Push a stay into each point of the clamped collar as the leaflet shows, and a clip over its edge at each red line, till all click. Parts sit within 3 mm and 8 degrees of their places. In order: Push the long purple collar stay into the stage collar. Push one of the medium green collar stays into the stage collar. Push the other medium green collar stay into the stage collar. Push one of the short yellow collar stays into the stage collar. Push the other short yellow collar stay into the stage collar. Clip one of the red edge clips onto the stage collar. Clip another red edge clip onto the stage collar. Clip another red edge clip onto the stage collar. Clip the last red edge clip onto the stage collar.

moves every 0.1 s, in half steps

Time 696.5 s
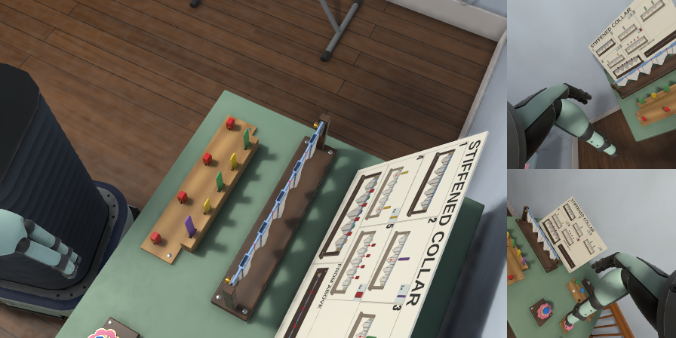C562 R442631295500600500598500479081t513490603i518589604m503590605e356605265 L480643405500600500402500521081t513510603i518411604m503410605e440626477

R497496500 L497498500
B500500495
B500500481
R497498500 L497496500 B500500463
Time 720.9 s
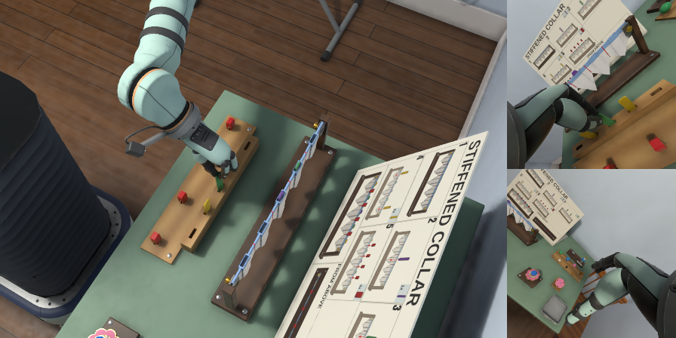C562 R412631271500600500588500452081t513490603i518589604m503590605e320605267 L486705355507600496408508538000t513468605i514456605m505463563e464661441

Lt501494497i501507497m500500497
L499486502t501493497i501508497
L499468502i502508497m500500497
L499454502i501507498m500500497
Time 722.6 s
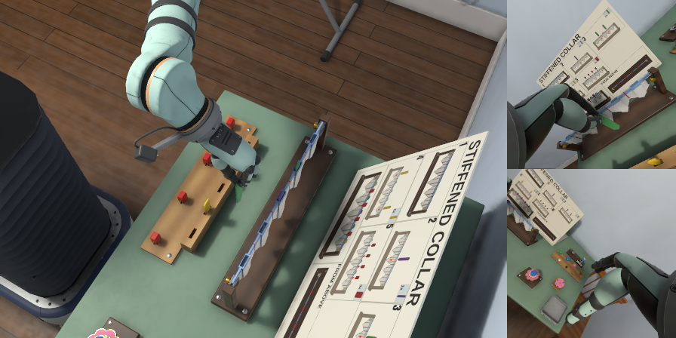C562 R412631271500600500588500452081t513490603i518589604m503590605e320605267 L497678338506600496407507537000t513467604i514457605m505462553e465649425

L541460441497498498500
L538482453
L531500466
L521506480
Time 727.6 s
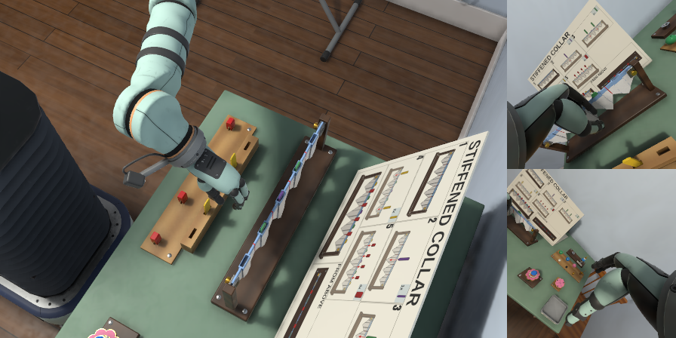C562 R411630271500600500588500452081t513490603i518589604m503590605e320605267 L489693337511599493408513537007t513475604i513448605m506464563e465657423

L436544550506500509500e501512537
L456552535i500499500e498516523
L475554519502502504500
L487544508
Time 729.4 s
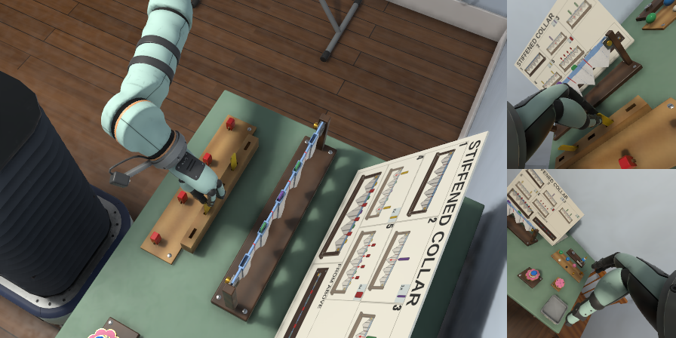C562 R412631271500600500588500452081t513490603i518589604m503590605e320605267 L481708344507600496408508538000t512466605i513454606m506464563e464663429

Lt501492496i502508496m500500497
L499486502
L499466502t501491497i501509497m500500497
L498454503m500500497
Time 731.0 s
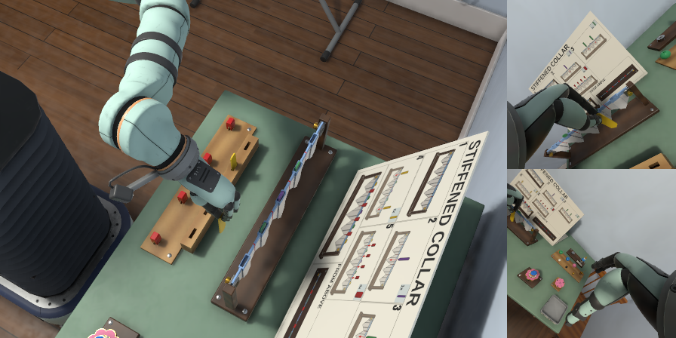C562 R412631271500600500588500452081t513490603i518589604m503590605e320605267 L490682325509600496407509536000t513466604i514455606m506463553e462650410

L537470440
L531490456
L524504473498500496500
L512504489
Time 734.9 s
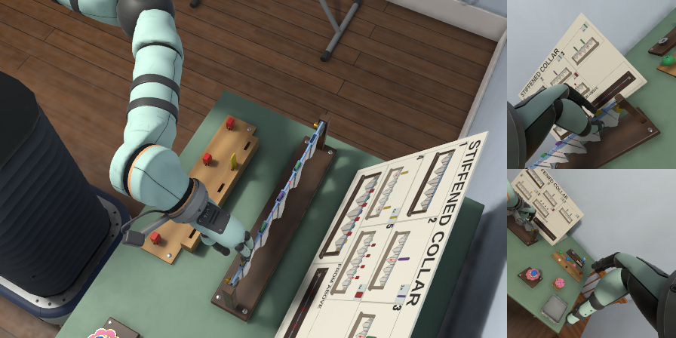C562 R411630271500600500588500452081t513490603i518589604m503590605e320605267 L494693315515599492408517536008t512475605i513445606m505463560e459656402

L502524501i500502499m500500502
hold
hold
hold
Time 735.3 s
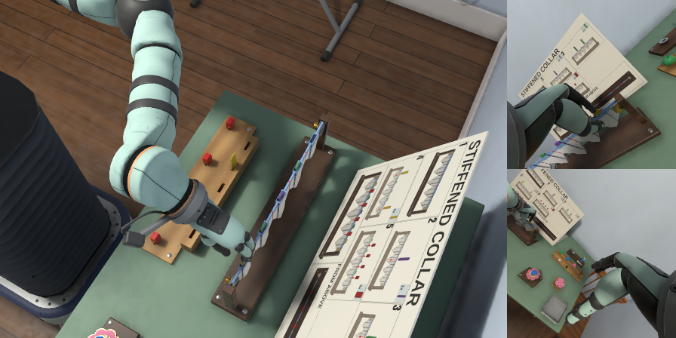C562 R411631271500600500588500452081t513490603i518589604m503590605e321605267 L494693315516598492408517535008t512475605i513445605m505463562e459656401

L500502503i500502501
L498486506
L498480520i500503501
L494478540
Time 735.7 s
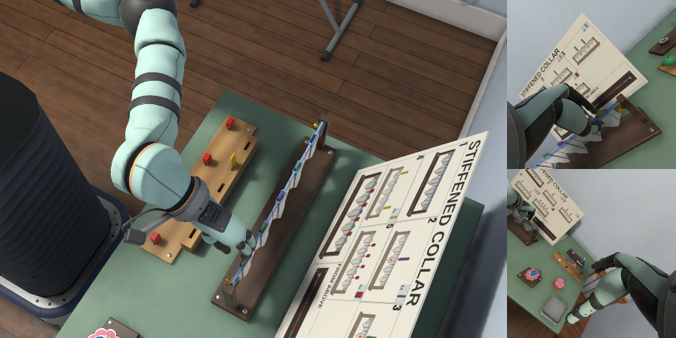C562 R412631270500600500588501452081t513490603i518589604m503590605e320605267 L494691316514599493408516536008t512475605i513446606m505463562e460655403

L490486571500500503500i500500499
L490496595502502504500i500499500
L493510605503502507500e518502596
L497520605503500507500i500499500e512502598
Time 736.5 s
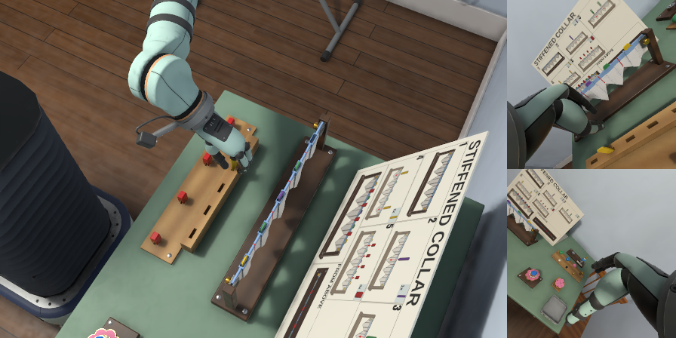C562 R412631271500600500588500452081t513490603i518589604m503590605e320605267 L492697356508600495408510538008t512475605i513447605m505463562e464656443

L497536567
L499544536
L500540514502500501500
L498530503
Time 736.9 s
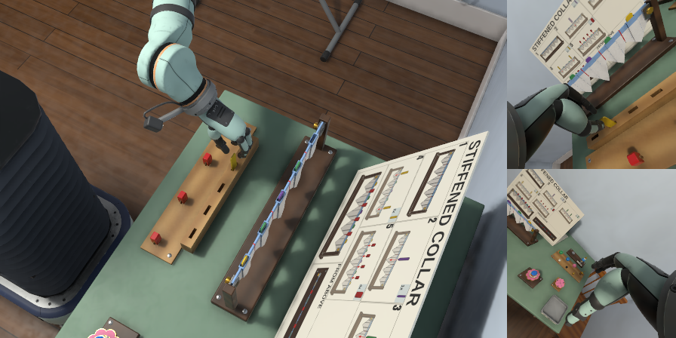C562 R412630271500600500588500452081t513490603i518589604m503590605e320605267 L492705366507600495408508538008t512475605i513447605m505463562e462660452

L497516500
hold
hold
hold
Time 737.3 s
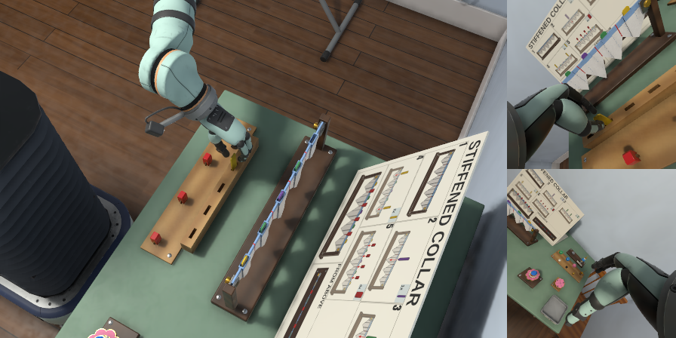C562 R412630271500600500588500452081t513490603i518589604m503590605e320605267 L492708366507600496408508538008t512475605i513447605m505463562e462661452

Lt500496500i500502500
Lt500494500i500504500
hold
Lt500494500i500504500
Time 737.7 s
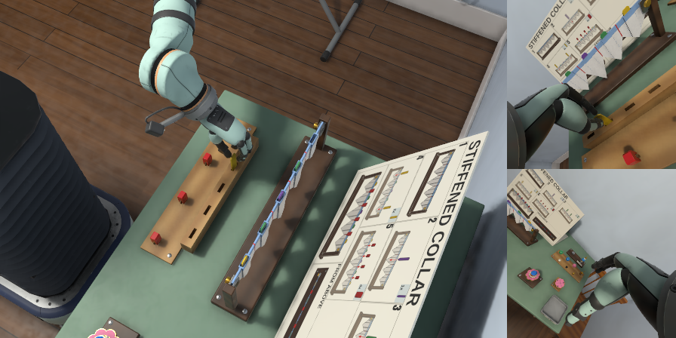C562 R412631271500600500588500452081t513490603i518589604m503590605e320605267 L492708366507600496408508538002t512471605i513450605m505463562e462661452

Lt500495500i500504500
Lt500495500i500504500
Lt500495500i500505500
Li501505500
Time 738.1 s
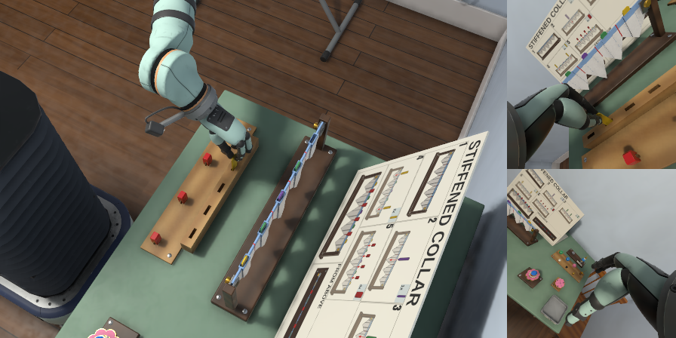C562 R412631271500600500588500452081t513490603i518589604m503590605e320605267 L492708366507600496408508538000t512466605i513453606m505463562e462661452

Lt501496499i501503499
Lt501492497i501507497m500500498
L499496502t501491496i501508496m500500497
L499478502
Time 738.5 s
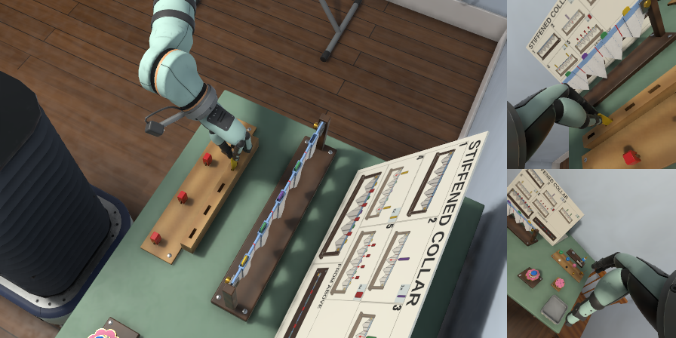C562 R412631271500600500588500452081t513490603i518589604m503590605e320605267 L492708366507600496408508538000t513466605i514456606m505463561e462661452

L499458502i501506497m500500497
L497450500
L497454500t501493497m500500497
L499470502
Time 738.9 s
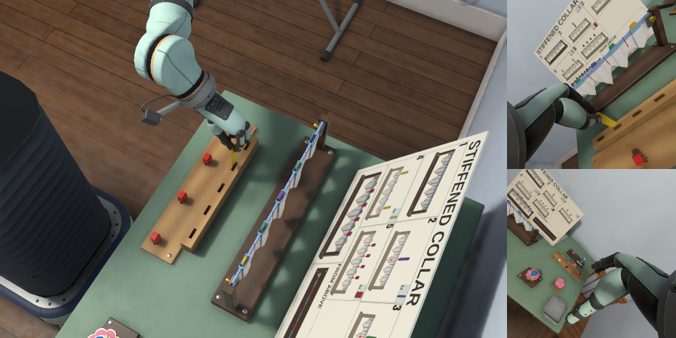C562 R412630271500600500588500452081t513490603i518589604m503590605e320605267 L492699366507600495408508538000t512464604i514454605m505463558e462656452

L499488502
Lm500500498
hold
L500494503
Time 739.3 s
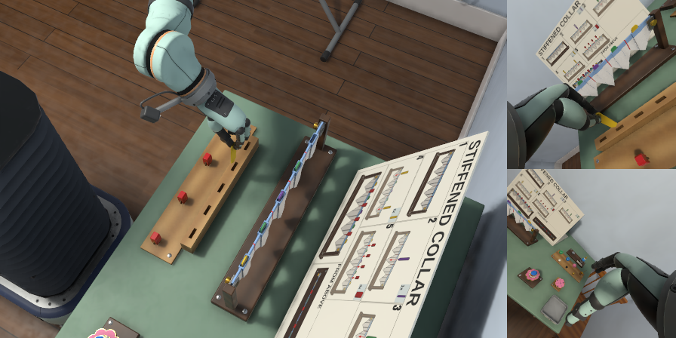C562 R412631271500600500588500452081t513490603i518589604m503590605e320605267 L492697366507600496408508538000t512465604i514454605m505463555e462655452

L514484505m500500498
L531472505501500498500
L553454508500500497500
L572440512500498497500m500499498
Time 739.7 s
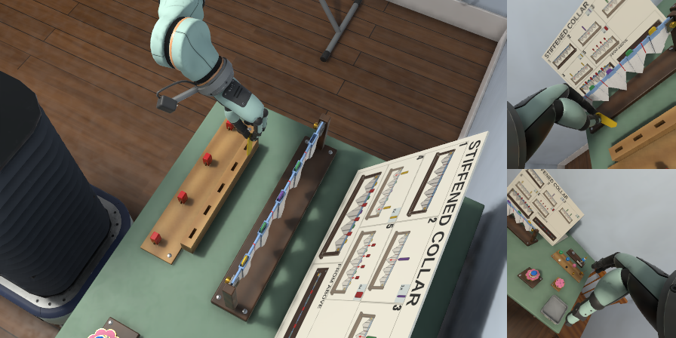C562 R412631271500600500588500452081t513490603i518589604m503590605e320605267 L499692367508600496408509538000t512465604i514454605m505463554e462653452

L580434512501498496500
L580436512499498494500
L576452509
L570472505500500497500
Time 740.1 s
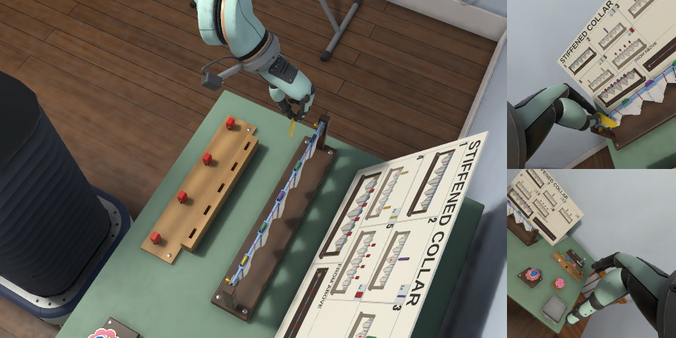C562 R412631271500600500588500452081t513490603i518589604m503590605e320605267 L519679369510599496408511537000t512465604i514454605m505462552e463649448

L556492500
L538506498
L520506499
hold
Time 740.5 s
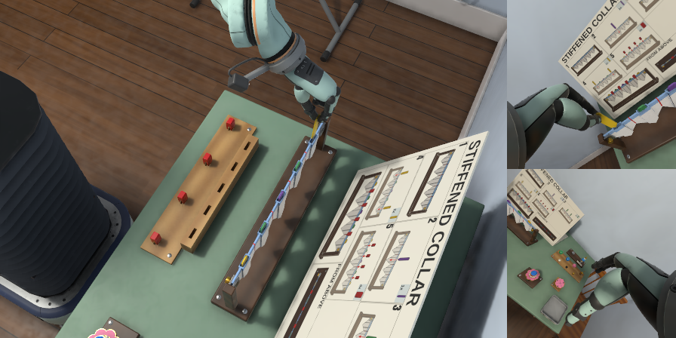C562 R412631271500600500588500452081t513490603i518589604m503590605e320605267 L527680368510599496408511537000t512465604i514454605m505462552e464650444

hold
hold
L497498500
L498500499
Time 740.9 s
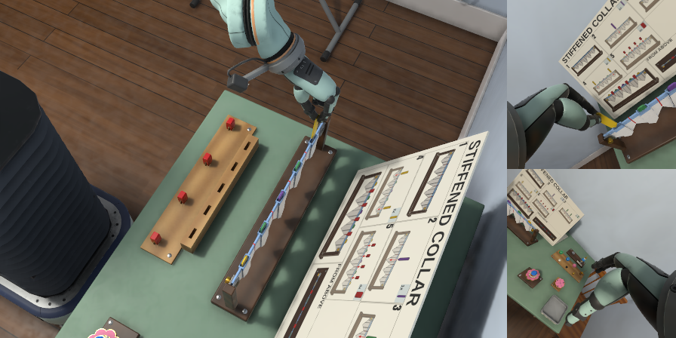C562 R412631271500600500588500452081t513490603i518589604m503590605e320605267 L527680368511599496408512537000t512465604i514454605m505462552e464650444

L500506500
L499510502
L497518500e500504500
L497526500
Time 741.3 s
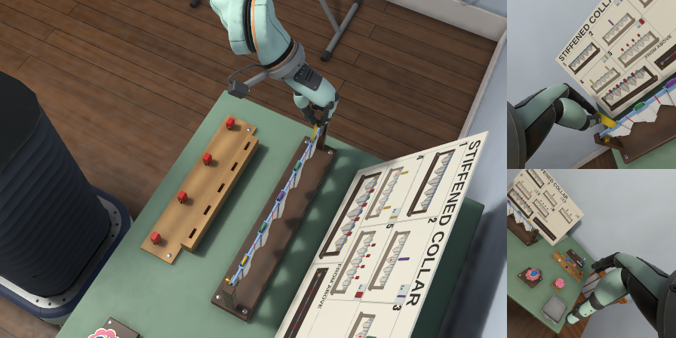C562 R412631271500600500588500452081t513490603i518589604m503590605e320605267 L527684368511599496408512537000t512465604i514454605m505462552e464651444

L496536502
L496544502
L496538502
L496524502
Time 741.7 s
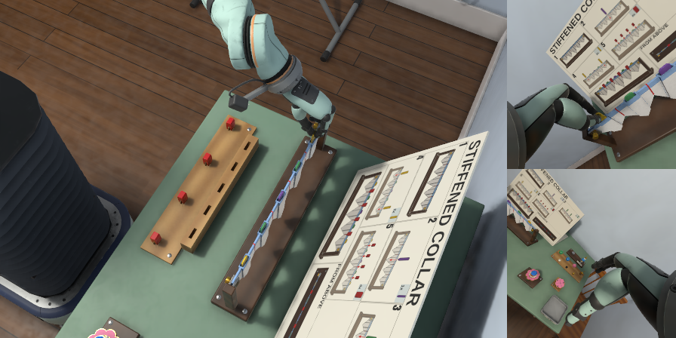C562 R412631271500600500588500452081t513490603i518589604m503590605e320605267 L527692368511599496408512537000t512465604i514454605m505462552e464655445

L496512502
Lt502493498i502508497
hold
hold
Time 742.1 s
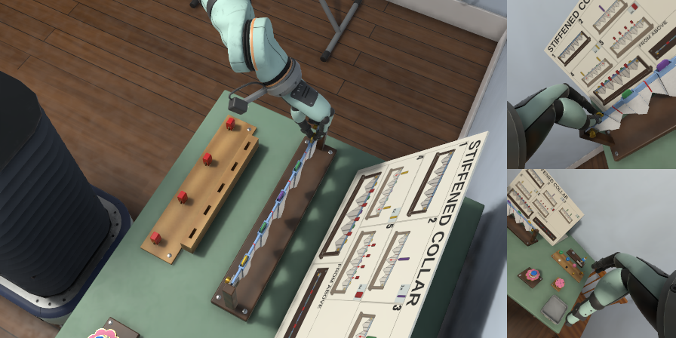C562 R412631271500600500588500452081t513490603i518589604m503590605e320605267 L526694368511599496408512537000t513465604i515454605m505462552e464656445

hold
hold
L498496499
hold
L497496500
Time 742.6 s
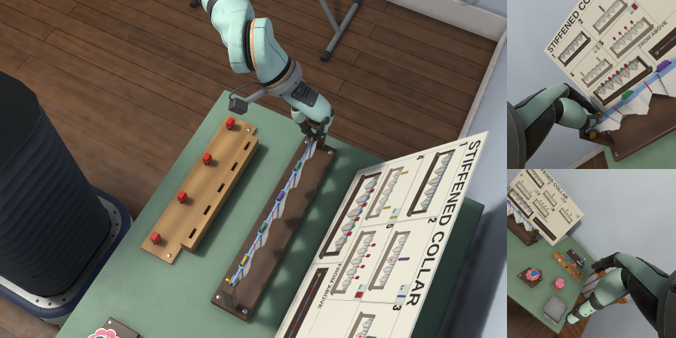C562 R412631271500600500588500452081t513490603i518589604m503590605e320605267 L527694368511599496408512537000t513465604i515454605m505462552e464656445

hold
hold
Lt501497499i500504498
L497498500t499500500i500501500
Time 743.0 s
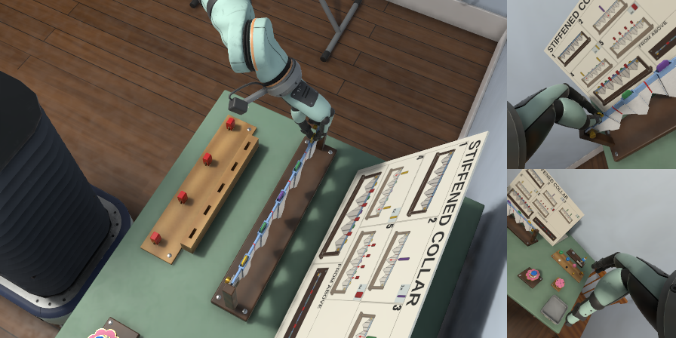C562 R412631271500600500588500452081t513490603i518589604m503590605e320605267 L527694368511599496408512537000t513465604i515454605m505462552e464656445

Lt500501500i500499500
L497496500t500502500i500498500
L498490499500500497500t500502500i500498500
L497482498498500496500t501503500i500497500
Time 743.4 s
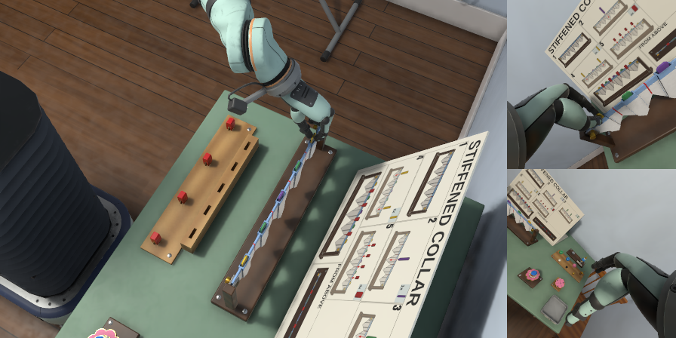C562 R412631271500600500588500452081t513490603i518589604m503590605e320605267 L526693368512599495408513537000t513467605i515452606m505462552e464656445

L489478505498500496500t500508500i499494500m500501504
L483480510498500496500m500501503
L483488510m500501507
L484498509498500499500i499498500m500500504
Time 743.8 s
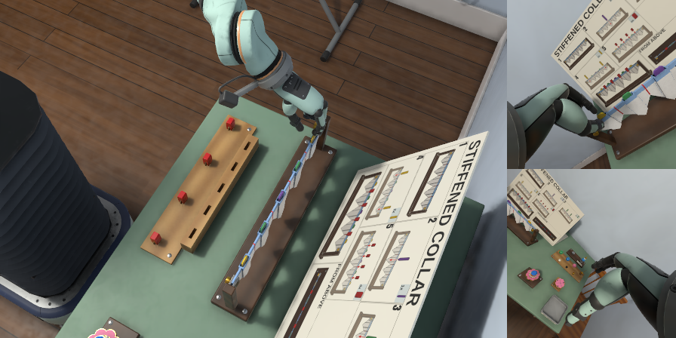C562 R412630271500600500588500452081t513490603i518589604m503590605e320605267 L524690369514599494408515536006t513474605i514447605m505463556e463654448

L489506505m500500503
L496512502m500500502
L499514502500500500500m500500502
L499516502
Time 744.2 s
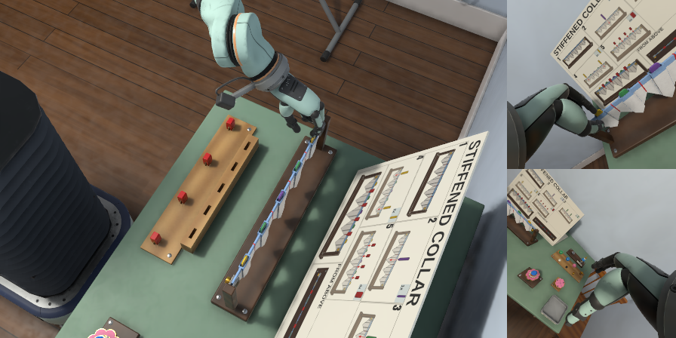C562 R412630271500600500588500452081t513490603i518589604m503590605e320605267 L523692369515599493408517536008t513475604i513446605m505463560e463655449

L499522502m500500502
L500526503
L502526501i500502500m500500502
hold
hold
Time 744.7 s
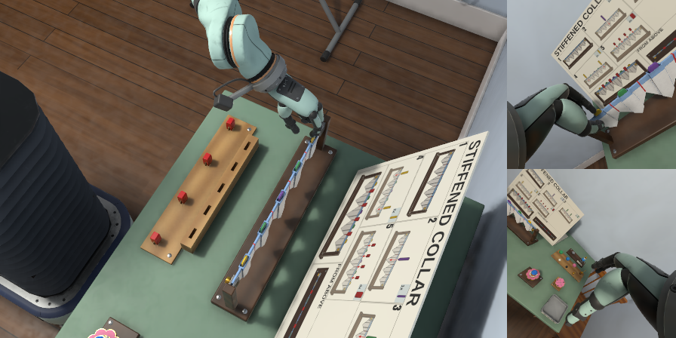C562 R411630271500600500588500452081t513490603i518589604m503590605e321605267 L523692369517598493409518536008t513475604i512445605m505463562e463656449

L502506504t500504500i500499500
L499490504t500505500i500497500
L484482513
L462482527502502504500
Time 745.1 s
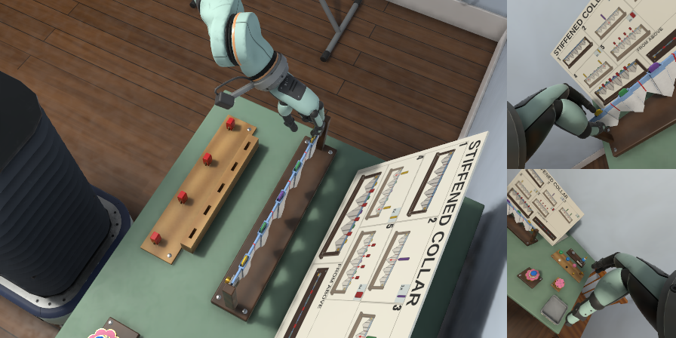C562 R413631271499600500588501452081t513490603i518589604m503590605e321605267 L522691370515599494408516536013t513479604i513443605m505463563e463655450

L437504541503506507500
L421530550505508511500
L417548552506510512500
L420556551507510515500
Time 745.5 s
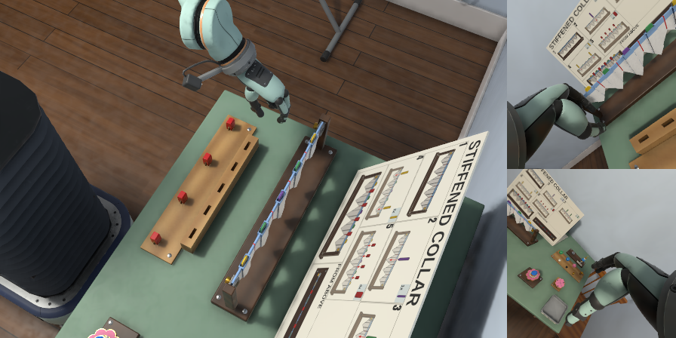C562 R411630271500600500588500452081t513490603i518589604m503590605e320605267 L506697380509599496410510542014t513480604i513442605m505463563e458654463

L423558551507510515500e474494548
L425558548506508512500e473494545
L443560536504504508500
L465560522501502506500
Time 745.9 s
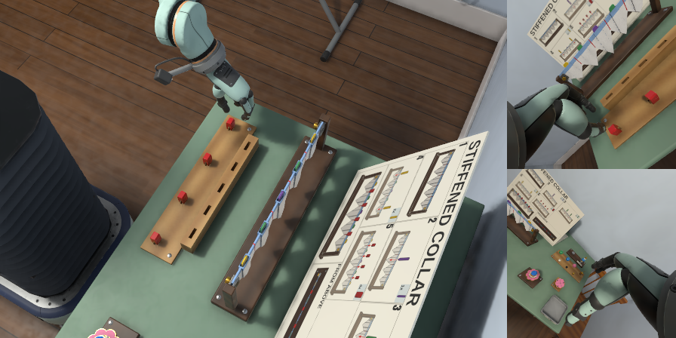C562 R412630271500600500588500452081t513490603i518589604m503590605e320604267 L493708389502600499412502547014t513480604i513442605m505463563e453654473

L483550510
L493534503
L497516500
hold
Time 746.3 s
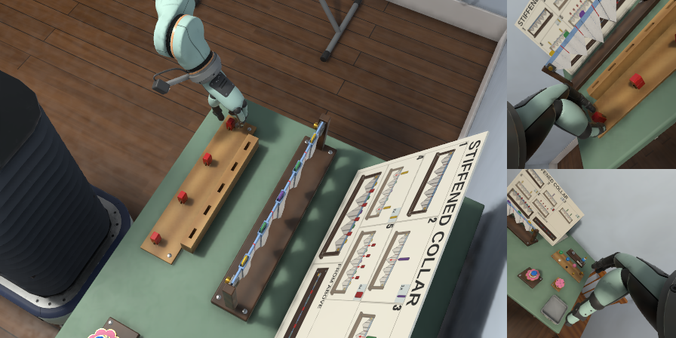C562 R412631271500600500588500452081t513490603i518589604m503590605e320605267 L489718391500600500412500547014t513480604i513442605m505463563e452658474

hold
hold
L500498500t500496500i500502500
Lt500494500i500504500
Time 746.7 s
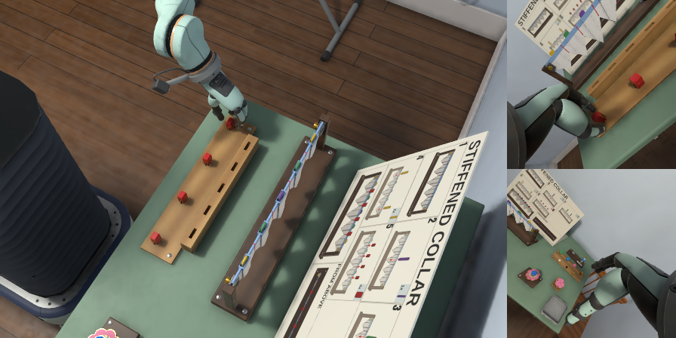C562 R412630271500600500588500452081t513490603i518589604m503590605e320605267 L489718391500600500412500547014t513479604i513442605m505463563e452658474

Li500504500
L499498502t500495500i500504500
Lt500496500i500504500
Lt500496500i500504500
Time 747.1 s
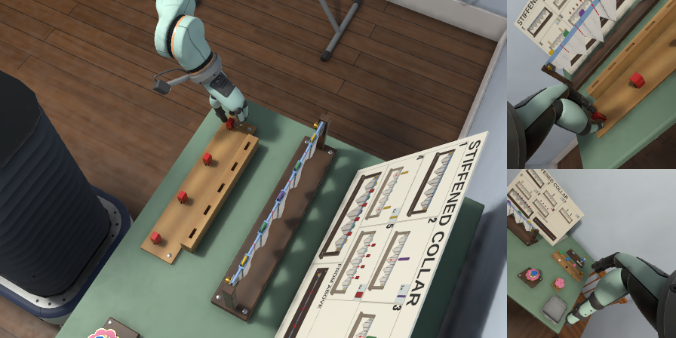C562 R412631271500600500588500452081t513490603i518589604m503590605e320605267 L490719391500600500412500547005t513473605i513447605m505463563e452658474

Lt500496500i501505500
Lt500495500i501505500
Lt501494498i501506498m500500499
Lt502482493i503517493m500500497
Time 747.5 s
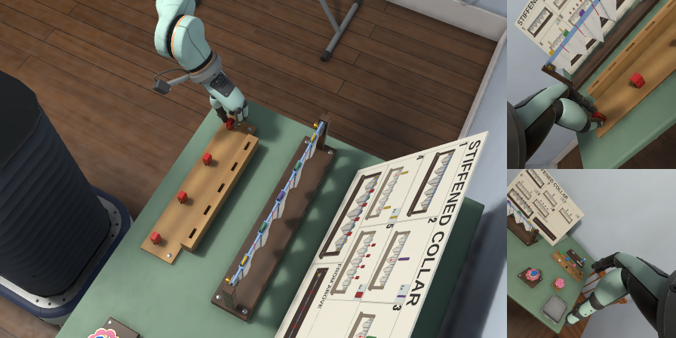C562 R412630271500600500588500452081t513490603i518589604m503590605e320605267 L490719391500600500412500547002t513471605i513449606m505463562e452658474

Lt503472485i505527485
L499494502t504471484i506528484m500500497
L499478502t504470484i505529483m500500497
L500460500t504471485
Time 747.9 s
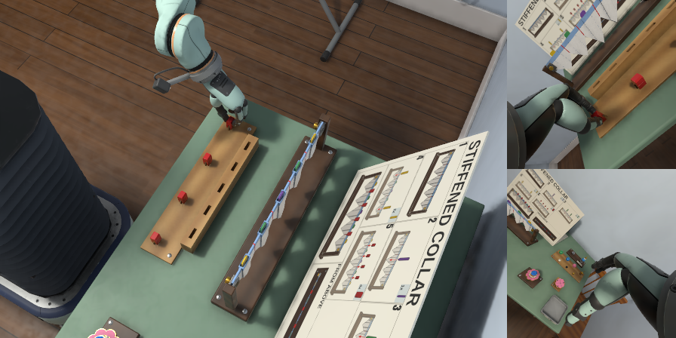C562 R412631271500600500588500452081t513490603i518589604m503590605e320605267 L490717391500600500412500547000t513469604i513451605m505463559e452657474

L510442490i506529484m500500497
L523430477501500498500
L541434463
L556442449m500500498
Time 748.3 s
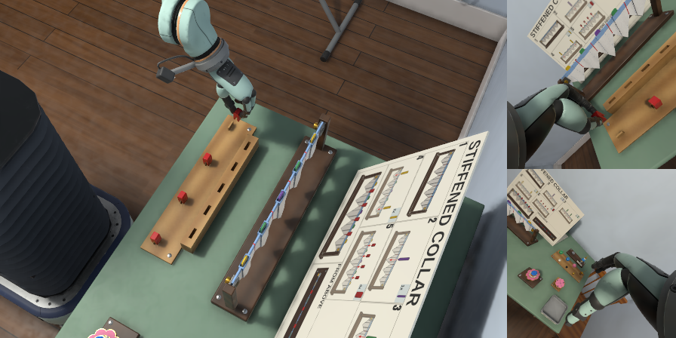C562 R412630271500600500588500452081t513490603i518589604m503590605e320605267 L495704386501600500412500547000t512469604i513451605m506463556e455653470

L563446441498500499500
L566446441
L565446443t505471484m500500498
L562448443500498497500
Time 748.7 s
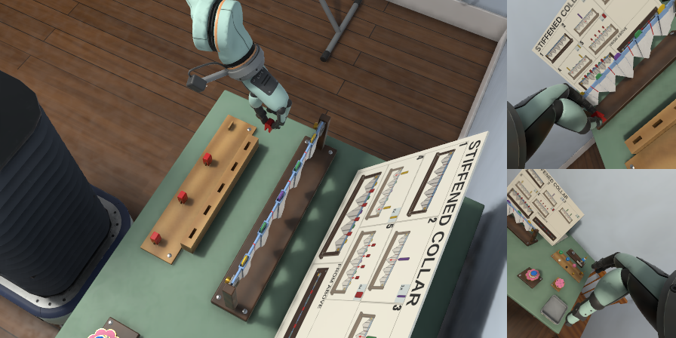C562 R412631271500600500588500452081t513490603i518589604m503590605e320605267 L510693373500600500412500547000t512469604i513451605m506463554e462652454

L558462448
L553482452
L542498464
L528508478
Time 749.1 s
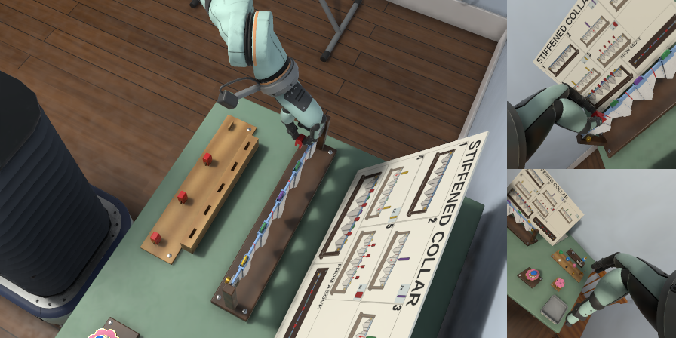C562 R412631271500600500588500452081t513490603i518589604m503590605e320605267 L521688363500600500412500547000t512468604i513450605m506463553e465652439

L514506490
hold
L498498503500500497500
L496498502
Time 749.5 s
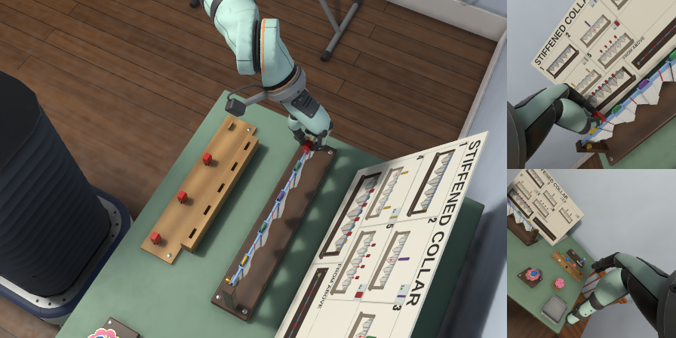C562 R412630271500600500588500452081t513490603i518589604m503590605e320605267 L523689361501600500411501547000t512468604i513450605m506463553e465653437

hold
L499498502498500499500
L498502503497498498500
L496506502494498498500
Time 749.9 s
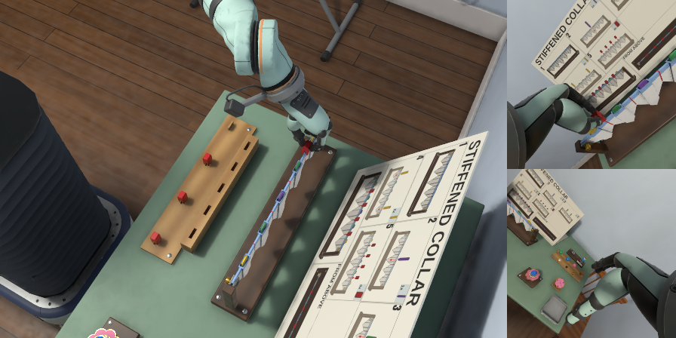C562 R412631271500600500588500452081t513490603i518589604m503590605e320605267 L523690361502600499411502546000t512468604i513450605m506463553e465654438

L496508502494498498500t506471485m500499500
L496510502
L498514503
L499516502
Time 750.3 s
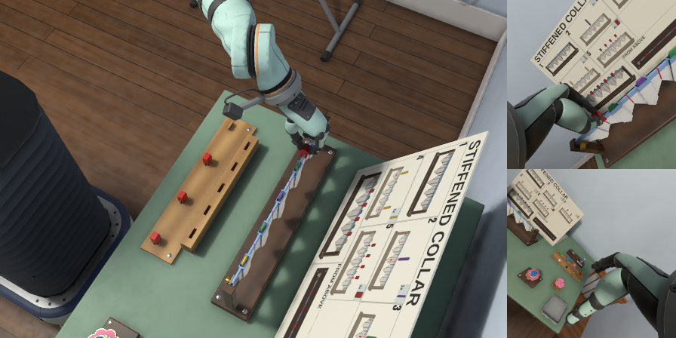C562 R412631271500600500588500452081t513490603i518589604m503590605e320605267 L523693361503600496411505545000t513469604i513450605m506462553e465656439

L499518502
L499520502
L499520502502500501500
hold
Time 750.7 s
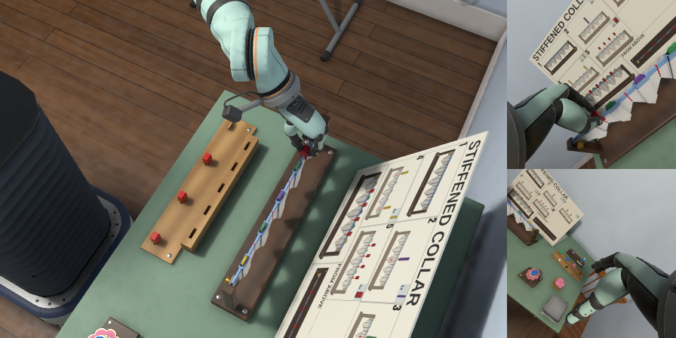C562 R411630271500600500588500452081t513490603i518589604m503590605e320604267 L523694361504600496411505545000t513468604i513450605m506462553e464657439

L500512500t504471485
L500504500
L499496502
L499490502
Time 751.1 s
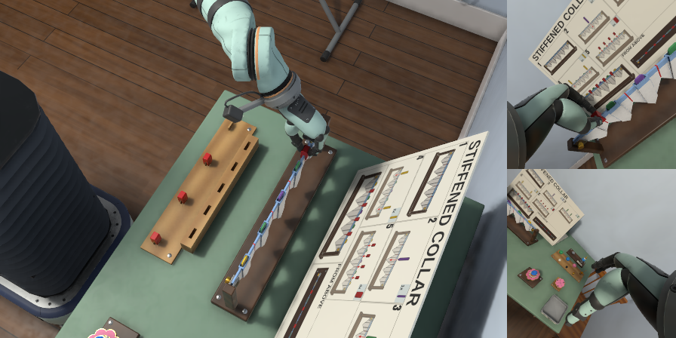C562 R412631271500600500588500452081t513490603i518589604m503590605e321605267 L523694361503600496411504545000t513469604i513450605m506462553e465656439

L499490502
hold
hold
hold
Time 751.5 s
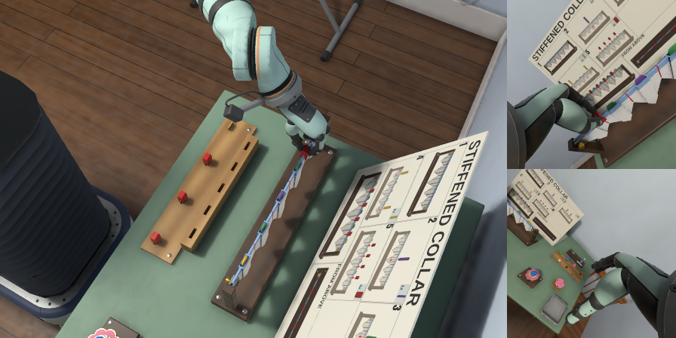C562 R412630271500600500588500452081t513490603i518589604m503590605e320605267 L523694361503600496411504545000t513469604i514451605m506462553e465656439

L497494500t503477489i504522489
L497496500t501492497i501508497
Lt500501500i500499500
L497494500t500501500
L497480500t500502500i500499500
L493468503t500502500i500498500
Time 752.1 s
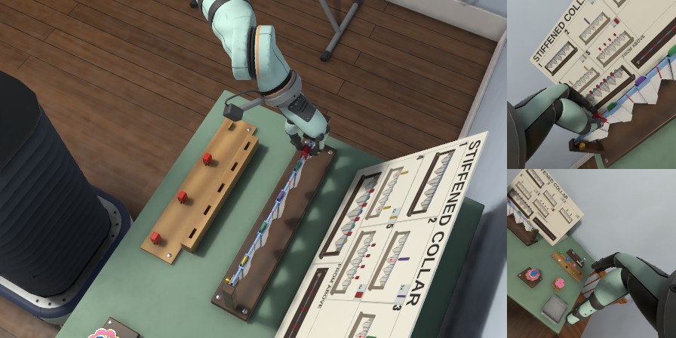C562 R412631271500600500588500452081t513490603i518589604m503590605e320605267 L523692361503600496411504545004t512472604i513449605m506462553e465655439

L478470507t500506500i499495500m500500501e500480514
L459482513t500508500i499493500m500499503
L436500519m500500504
L416520522503502502500m500501507
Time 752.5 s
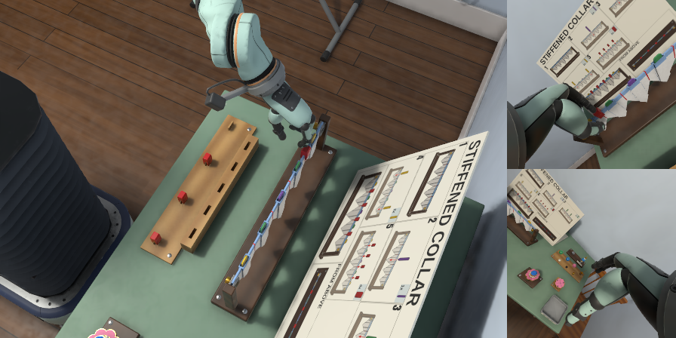C562 R412631271500600500588500452081t513490603i518589604m503590605e320605267 L515689363504600496411505545014t512478604i512443605m506462556e464652445

L409536522i500499500
L413546520502502504500m500500502
L414554518504502505500m499500502
L414556518
